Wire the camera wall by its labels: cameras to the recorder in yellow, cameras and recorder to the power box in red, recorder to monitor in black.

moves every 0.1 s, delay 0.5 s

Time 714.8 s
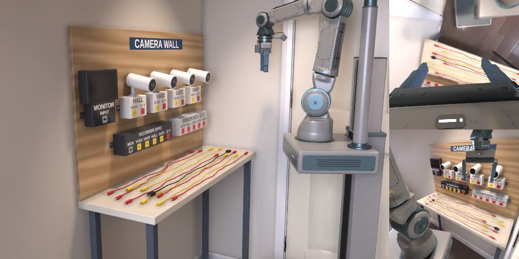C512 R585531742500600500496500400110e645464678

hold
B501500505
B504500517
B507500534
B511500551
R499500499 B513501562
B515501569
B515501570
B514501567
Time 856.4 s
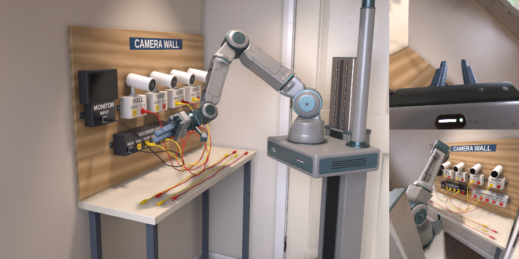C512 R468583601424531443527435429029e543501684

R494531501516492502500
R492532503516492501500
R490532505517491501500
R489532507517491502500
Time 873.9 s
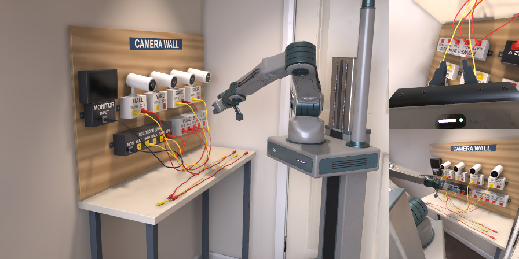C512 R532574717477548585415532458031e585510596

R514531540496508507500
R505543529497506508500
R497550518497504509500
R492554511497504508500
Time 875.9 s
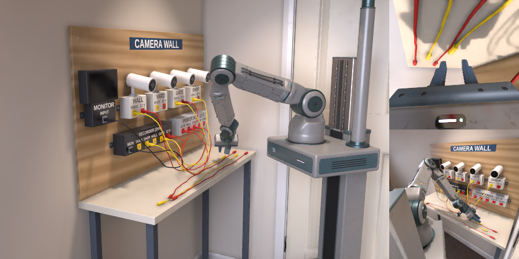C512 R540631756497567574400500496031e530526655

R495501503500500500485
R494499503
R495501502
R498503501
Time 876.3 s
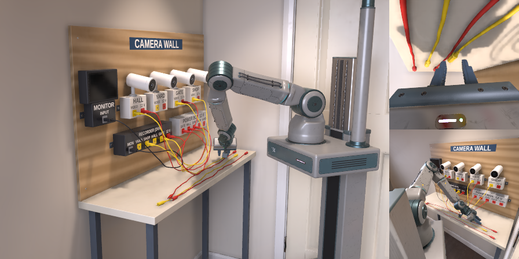C512 R539637758500567574400500499031e528532656

R500504500
hold
hold
hold
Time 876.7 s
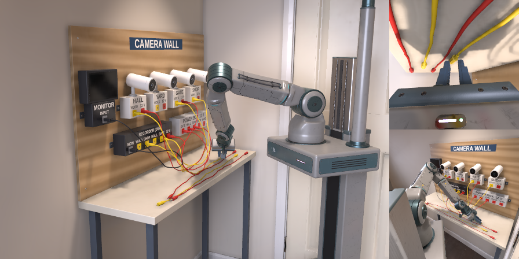C512 R537637759500567574400500499016e527533656

R500500500500500500492
R500500500500500500492
R500500500500500500488
hold
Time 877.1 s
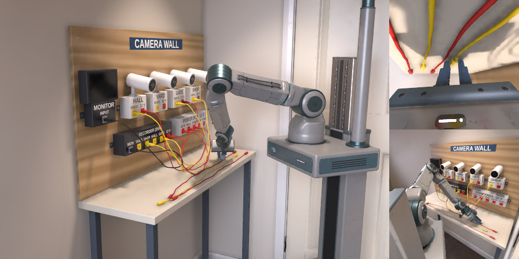C512 R536638759500567574400500499016e527534656

hold
hold
R501480500
R502460497
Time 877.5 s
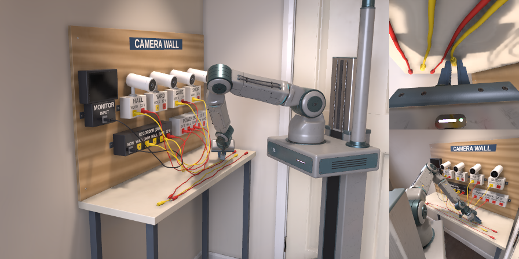C512 R536638759500567574400500499011e527534656

R506451489
R509450481
R510452473
R509456467500498500500
R500463460500493500500
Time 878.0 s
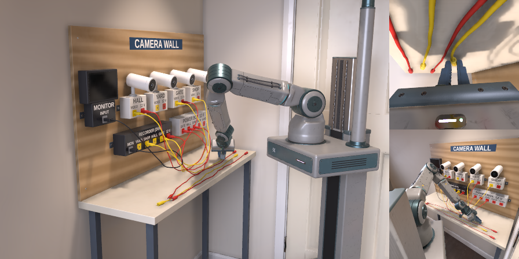C512 R537632759500567574400500499011e530526655

R491471455501489499500
R482480451501486499500
R475488449500484499500
R472492448500483500500
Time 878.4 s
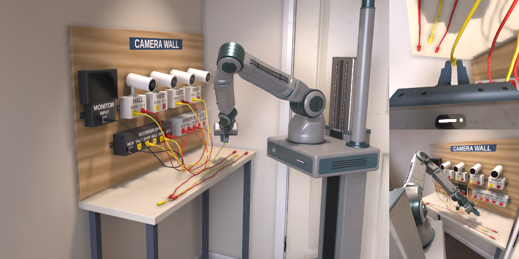C512 R540612749499567574400500499011e543508641

R471493448500482500500
R471493448500482500500
R471494449500481500500
R469495450500480501500
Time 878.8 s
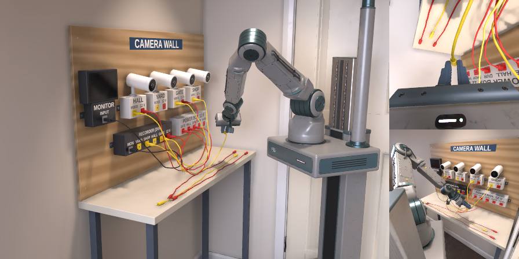C512 R535600729487567573402501481011e561500622

R466497451499480501500
R462501454499481501500
R457505459500481500500e497500500
R451508469500482500500e482501509
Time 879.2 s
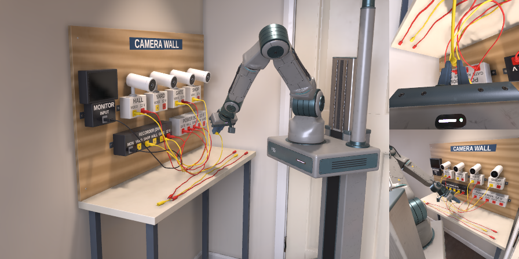C512 R523597707468567567410501456011e576498610

R446510481499483500500e469500520
R443510495499483500500
R444509504499485500500
R451508509499488500500
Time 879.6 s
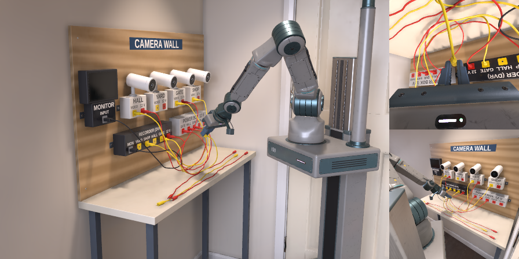C512 R508597687450567555427500432011e581497608

R461506509500492500500
R478503506
hold
hold
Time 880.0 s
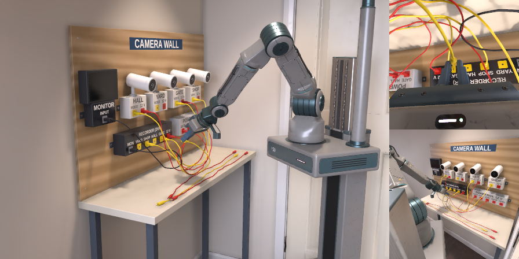C512 R485601680438567540446501416011e566498619

hold
hold
hold
R493498505
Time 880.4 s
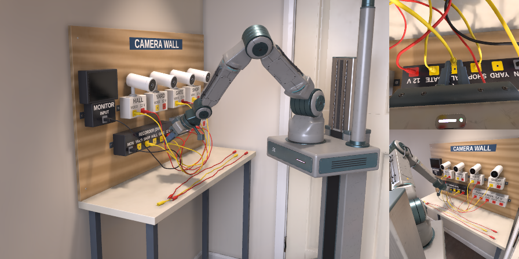C512 R471603683434567534454500411011e558499626

R486497509
R485498509
R488499507499501501500
R491499505
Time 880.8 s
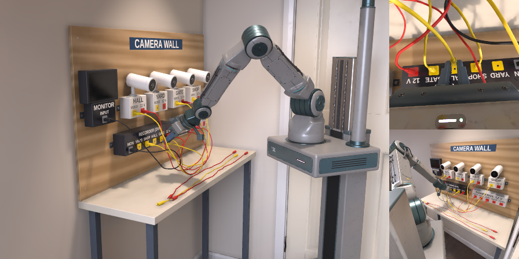C512 R471603683434567534454500411011e558499626

R492500504500500500500
R492500504
R492500504
R491500505
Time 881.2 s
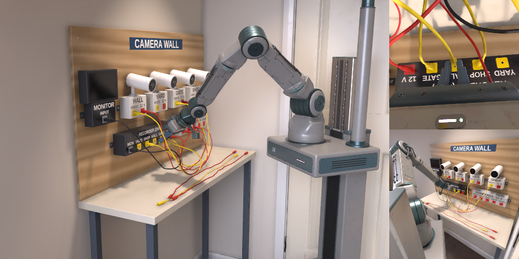C512 R465602686434567535453500412011e555500631

R489499506
R490499505
hold
R493499504
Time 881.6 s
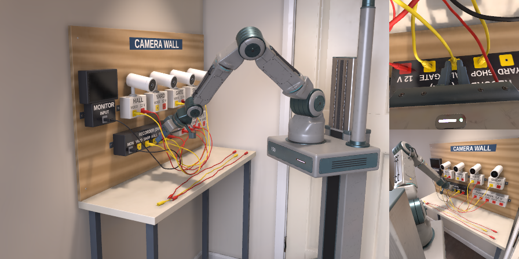C512 R463602688434567535453500412011e553500633

hold
R494499504
R497499502
R501499500
